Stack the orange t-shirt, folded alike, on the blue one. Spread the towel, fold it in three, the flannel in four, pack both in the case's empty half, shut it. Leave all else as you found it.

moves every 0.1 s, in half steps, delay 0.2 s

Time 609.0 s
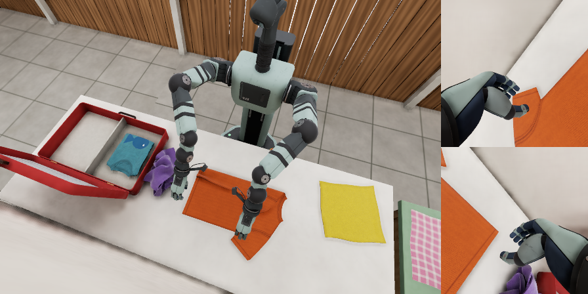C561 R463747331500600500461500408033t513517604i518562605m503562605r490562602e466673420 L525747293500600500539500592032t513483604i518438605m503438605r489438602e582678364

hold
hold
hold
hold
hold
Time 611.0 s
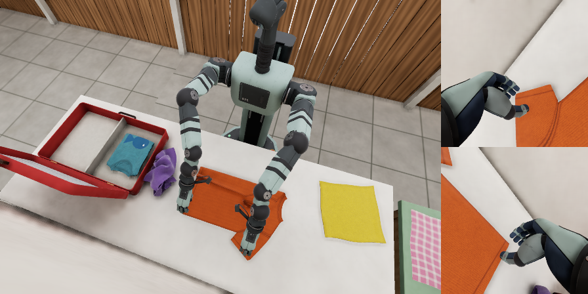C561 R470760321500600500467500405033t513517604i518562605m503562605r490562602e474686410 L532760280500600500532500595032t513483604i518438605m503438605r489438602e577693361

R503538497 L506538496
R502532501 L503530499
R502524501 L499522502
R499512502 L499514504
L501504503
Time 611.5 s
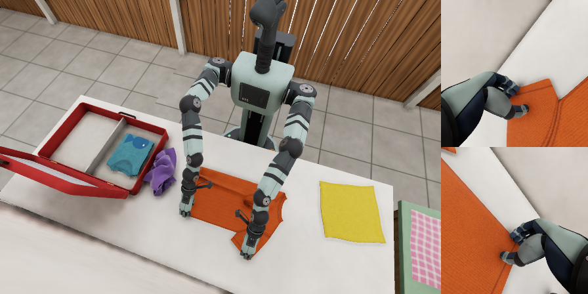C561 R471769319500600500468500405033t513517604i518562605m503562605r490562602e476692407 L533769279500600500532500595032t513483604i518438605m503438605r489438602e575700361

hold
Ri500500501
hold
Rt500502500m500499500r500499500 Lt500499500i500501500m500502500r500501500
R501506504t500505500i500497500m500496500r500495500 L501504504t500496500i500504500m500505500r500505500
R502508507i500494500 L502506507
R503508509m500496500r500495500 L503506509t500496500i500504500m500505500r500505500
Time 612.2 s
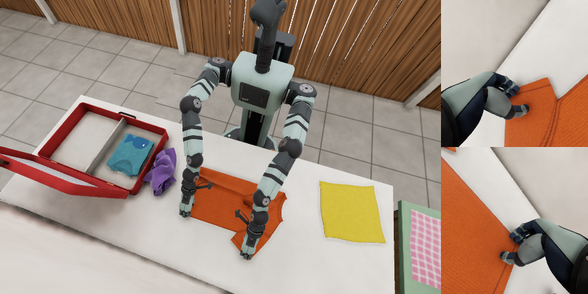C561 R471769319500600500468500405031t513518604i518561606m503561605r490561602e476692407 L533769279500600500532500595030t513482604i518439605m503440605r489439602e575701361

R503508509t500504500i500494500m500496500r500495500 L503506509t500496500i500504500m500505500r500505500
R503508509t500504500i500494499m500496500r500495500 L503506509i500504500m500505500r500505500
R503508511i500494499m500496500r500495500 L503506509t500497500i500504500m500505500r500505500
R503508511t500503500i500494500m500496500r500495500 L503506509t500497500i500504500m500505500r500505500
R503508509t500503500m500496500r500495500 L503506509t500497500i500504500m500505500r500505500
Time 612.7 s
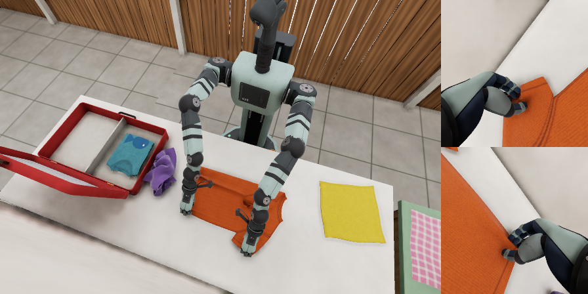C561 R472769321500600500468500405017t513524604i518553605m503554605r490553602e475691408 L533769280500600500532500595018t513477604i518445605m503447605r489447602e577698360

R503508509i500496500m500496500r500495500 L503506509t500497500i500504500m500505500r500505500
R503508511t500503501i500495500m500496501r500495500 L503506509t500497500i500504500m500505500r500505500
R503508511t500503501i500495500m500496501r500495500 L503506509t500497500i500504500m500505500r500505500
R503508509t500503500i500495500m500496500r500495500 L503506509t500497500i500504500m500505500r500505500
R501510509t500505500i500494499m500495500r500495500 L504506508t500497500i500504500m500505500r500505500
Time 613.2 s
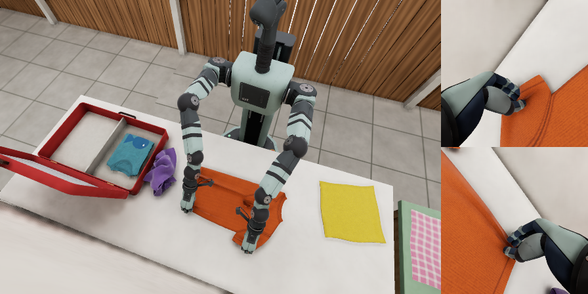C561 R472769322500600500468499405006t513529605i518547606m503548605r490546602e474690409 L534769282500600500532500595007t513472604i518451605m503454605r489454602e579696360

Rt500505500i500493499m500494500r500495500 Lt500497500i500504500m500505500r500505500
Rt500505500r500495500 Lt500497500i500504500m500505500r500505500
Rt500506499i500498499m500494499 L501506503t500496500i500505500
Rt500505499i499496499m500498499 Lt500495500i500505499
Rt502521492i498487495m501494497 Lt500493500i500505499m500501500
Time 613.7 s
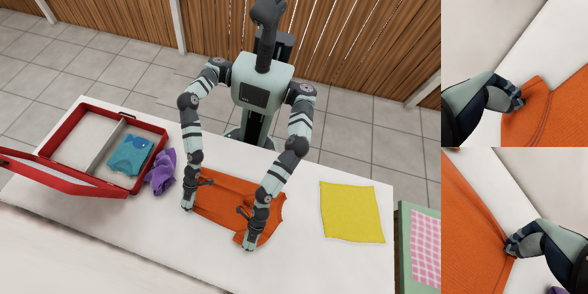C561 R472769323500600499468499405001t513531606i518544606m503543606r490539603e473689409 L534769283500600500532500595000t513471605i518456606m503460606r489461602e580695360

Rt504535481i497478490m501490494 Lt501489497i499505498m500504498
Rt507544470i497472484m501486491 Lt503473488i498515493m501509495
Rm501486491 Lt506460475i497524487m502514492
R501510504m502486492 Lt507457471i497527484m502515491
hold
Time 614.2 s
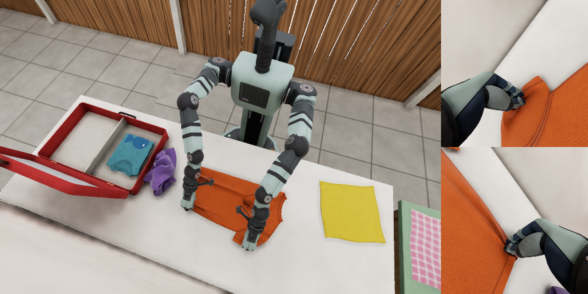C561 R473769323500600500468500405000t513532605i518543606m503542605r490538602e473689409 L534769283500600500532500595000t513469605i518457606m503460606r489462602e580695360

hold
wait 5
R499504504500500500500 L503494505
R500498506497500501500 L505480510
R500490506495500503500 L505464516
R501482509493500502500 L508454522
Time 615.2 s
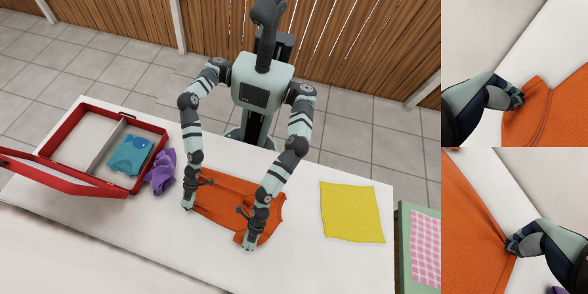C561 R473769323500600500468500405000t512533605i519543606m503542605r490538602e473689409 L534768283500600500532500595000t513468605i518458606m503461606r489462602e581693360

R501480509491500501500t507541472 L508454526
R501482509491500503500 L511458529
R502486507491500503500 L511462531497500501500
R505488510491500503500 L512464534496500501500e538464506
R504488512491500503500 L514466541493500502500
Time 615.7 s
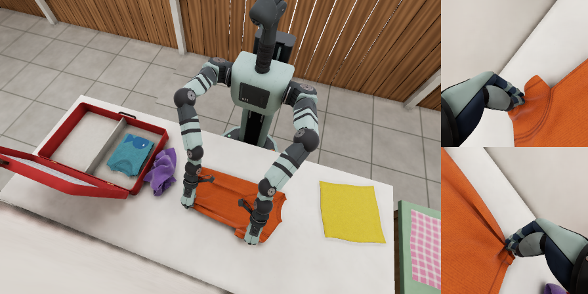C561 R473764324497600493468492406000t512536604i519543606m503542606r490538602e470684412 L536757289500600500532500595000t513468605i518458606m503461606r489462602e588681361

R504488514488500504500 L514466545491500503500
R506492515486500504500 L516468547488500504500
R505494516486500504500e483494513 L516476547486500504500
R505498516488500504500e484498511 L517486550486500504500
R505500516488500504500 L515494549488500504500
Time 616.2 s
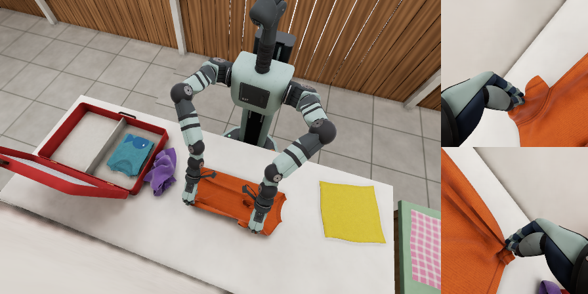C561 R474762327494598483469482407000t512536604i519542606m503543606r490538602e467681416 L540748299497600491532509594000t513467605i518458606m503461606r489462602e600671364

R505502516486500504500 L516504547488500504500
R504504518486500504500 L518514548486500504500
R504508520486502504500 L518522548484500505500
R506510519485502506500 L515526549485500506500
R506512519487500506500 L516530547485500506500
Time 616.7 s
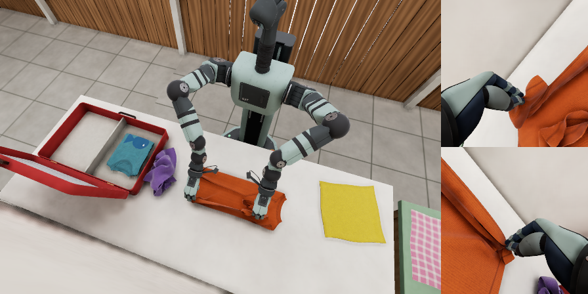C561 R475762331491595471470470410000t512537604i518541605m503543606r490538602e463681418 L544748311493597479531522592000t513467605i518458606m503461606r489462602e608669366

R506512519488500504500 L515532543486500504500
R504512518489500503500 L514536541486500504500
R505512516489500503500 L511538537486500504500
R504514514491500503500 L510538533488500504500
R503514511492500504500 L508536528488500504500
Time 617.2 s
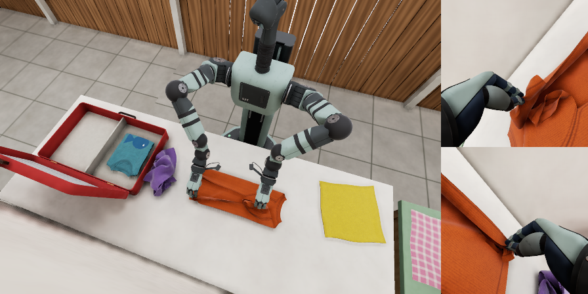C561 R476764335487591461471459414000t512537604i518540605m503543606r490538602e462682418 L547756321489593466530536588000t513467605i518458606m503461606r489462602e608672364

R503512509493500502500 L506532521491500503500e492528487
R502510507 L504524514493500502500
L504514508
hold
hold
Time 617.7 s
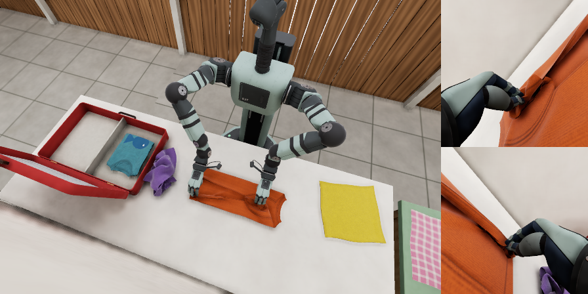C561 R477766336485588456472453416000t512537604i518540605m503543606r490538602e462684418 L549763326486590459529544585000t513467605i518458606m503461606r489462602e606678362

hold
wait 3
R501502504507500498500t507537475i496478487m502486492r500501500 L501502504507500498500t506461474i497525486m502513492r500499500
R502500507512500496500t504522487i498491495m501495495r499507501 L503504509514500496500t504475487i498512494m501503496r500493501
R504498508516500495500t502499499i500506500m501508499r499512501 L504504514516500495500t501498498i499495499m500487501r499484501
R503500509516500495500t501486501i500515501m501513500r499517500 L505504516517500493500t500511500i500486500m500486500r499481501
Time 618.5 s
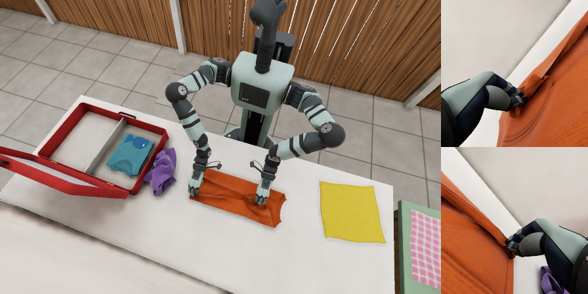C561 R477766337486590460471457414000t511536604i518541605m502543606r489540602e462683418 L549764327487592463529539587000t513467605i519457606m503460606r489461602e607677362

R503498509516500495500t503484501i501516500m501513500r500513499 L505504516517500493500t499514500i497485499m500485499r500488499
R503498511517500493500t503484501i500515499m500509500r501508499 L505502516516500495500t500515501i498487499r501494499
R504498512517500493500t501493500i500506500m500503500 L504502518516500495500t500506501i499495500m500495500r501498499
R504500512516500495500t500499500i500501500 L506502521517500493500t500501500i500500501m500499500
R504500512516500495500i500498501m500499500 L508502522517500493500
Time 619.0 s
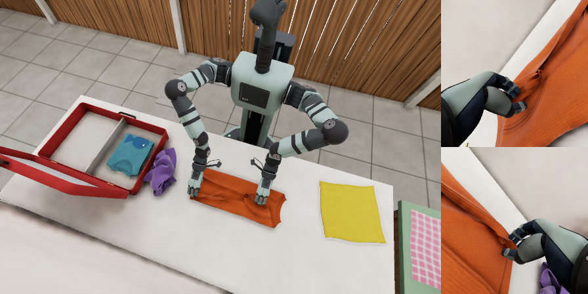C561 R478766340492596474469473409025t513520604i518559605m504558605r489557602e462680419 L551765332492597477531524592025t513480604i517441605m504443605r489444602e608674363

R506498515516500495500i500498500 L508502522516500495500i500502500
R507498517516500495500 L508502526516500495500t500499500
R506500519516500495500e496494505 L508502528516500495500
R506500521516500495500 L509502528517500493500
R506498521516498495500 L509498528516502495500
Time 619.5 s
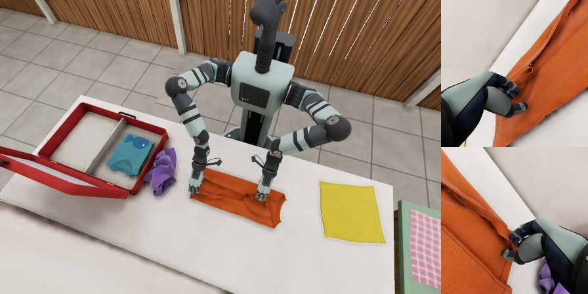C561 R480766344496599489468488406022t513522604i518557605m504557605r490557602e462678420 L553765338497600492532508594022t513478604i517443605m503443605r489443602e609671365

R509476518514494496500 L511480525511506497500
R510454514509488497500 L515458520504512499500e545480522
R518436516505480497500 L517440512500520500500e566480531
R525428519503474499500 L518430504498526499500e579486535
R538430519502470501500 L518432489500528500500
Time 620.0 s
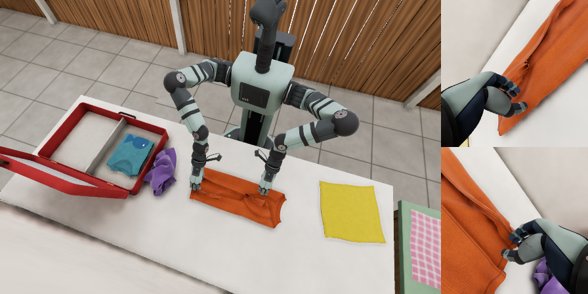C561 R482758348500600499475499403022t513522604i518557605m504557605r490557602e461672424 L556758343500600500540500592022t513478604i517443605m503443605r489443602e619667370

R546434515500468500500 L520436479500532500500
R551446513500468500500 L519446468500532500500
R549456510500470500500 L516456465500530500500
R542470508500476500500 L513468467500524500500
R532480504500482500500 L510478472500518500500
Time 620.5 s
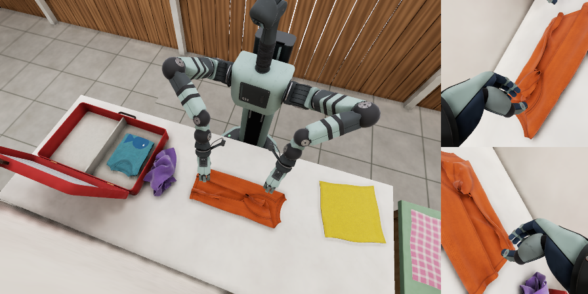C561 R494742352500600500503500400022t513522604i518557605m504557605r490557602e462663431 L561742338500600500563500578022t513478604i517443605m503443605r489443602e637668377

R518490504 L505490485
R508498503 L501498496
R501502503 L499502502498500499500
hold
hold
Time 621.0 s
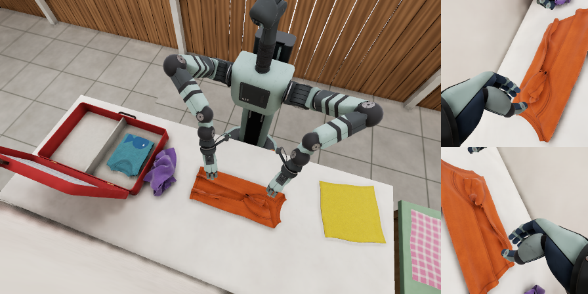C561 R498739352500600500511500401022t513522604i518557605m504557605r490557602e463661431 L562739333500600500569500572022t513478604i517443605m503443605r489443602e639669378

hold
hold
L499500504
hold
hold
L499502502
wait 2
B500504501
B498515504
B496530507
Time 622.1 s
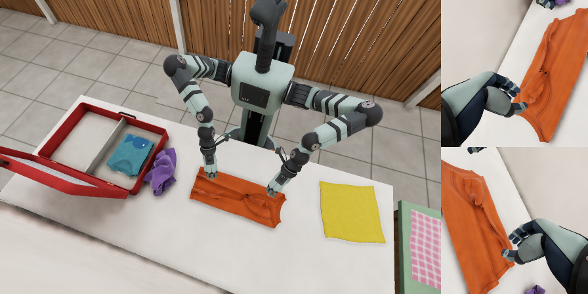C561 R499739352500600500510500401022t513522604i518557605m504557605r490557602e463661431 L562739333500600500569500573022t513478604i517443605m503443605r489443602e639669378

B495543510
B494550512
B494550512
B495543510
B497530507
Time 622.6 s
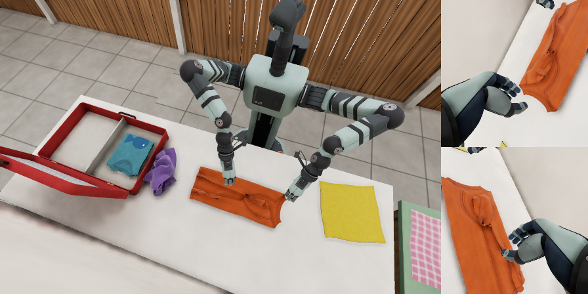C561 R524739344500600500514500401022t513522604i518557605m504557605r490557602e485661422 L588739327500600500566500575022t513478604i517443605m503443605r489443602e663669374

B498514504
hold
hold
hold
hold
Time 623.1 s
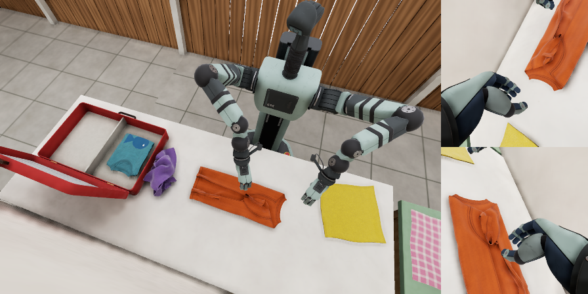C561 R532739341500600500515500401022t513522604i518557605m504557605r490557602e493661418 L596739326500600500565500576022t513478604i517443605m503443605r489443602e671669373

hold
hold
hold
R510502501500494500500t500498500i500502500m500502500r500502500 L489500494500508500500t500502500i500498500m500499500r500498500
R523502499500488500500r500503500 L479502487500516500500t500503500m500498500
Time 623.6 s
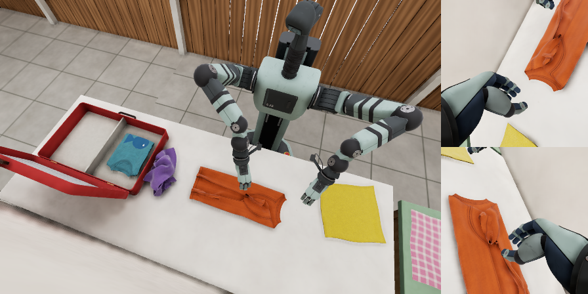C561 R532739341500600500515500401022t513522604i518557605m504557605r490557602e493661418 L596739325500600500565500576022t513478604i517443605m503443605r489443602e671669373

R532502498500484500500 L470504477500524500500i500498500r500498500
R539504498500480500500 L463506473500528500500
R540506499498476499500 L461508472500530500500
R540508499498476499500 L462510475498530499500
R540508499500476500500 L463512477498532499500
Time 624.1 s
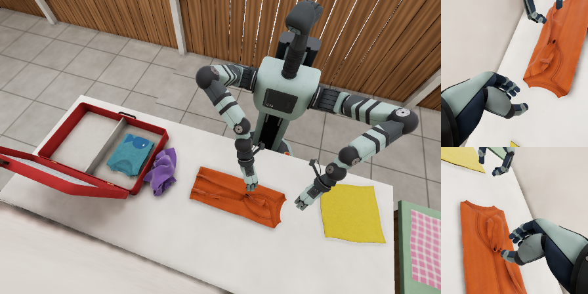C561 R541740340500600500531500405026t513520604i518559605m503559605r490560602e496662415 L589740319500600500580500561027t513481604i517441605m503441605r489441602e664669368

R543510498500476500500 L465514478500532500500
R543512498500474500500 L467516478499530502500
R539514498500474500500 L469516479499530502500
R539514498500474500500 L470518482500530500500
R539516498498474499500 L470520482500530500500
